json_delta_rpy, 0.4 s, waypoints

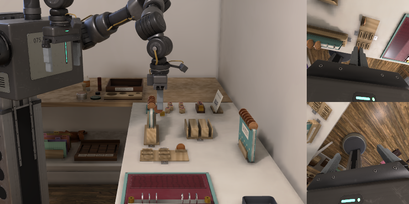R 352 -160 342, 0 0 -100, 0 -100 0, 110. L 555 93 173, 1 0 -100, 53 -85 0, 3. Camera 1223 -1036 570, -50 82 -28, 85 52 0

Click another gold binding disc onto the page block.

{"right": {"position": {"x": 0.3, "y": 0.0, "z": 0.0}, "rotation": {"roll": 0.0, "pitch": 0.0, "yaw": -0.1}}, "left": {"position": {"x": -70.3, "y": 68.8, "z": -4.4}, "rotation": {"roll": 0.3, "pitch": 0.3, "yaw": -0.5}, "grip": 0.00}}
